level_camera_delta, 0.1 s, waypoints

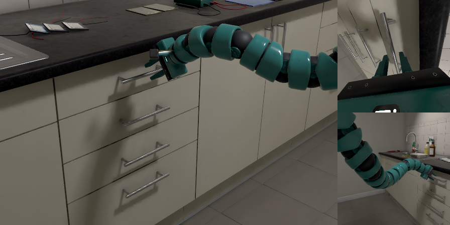R -47 452 1282, -57 58 58, -41 -82 41, 30. Camera 507, 0 42 91, 100 -1 0

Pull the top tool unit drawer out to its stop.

R486514514500500500500
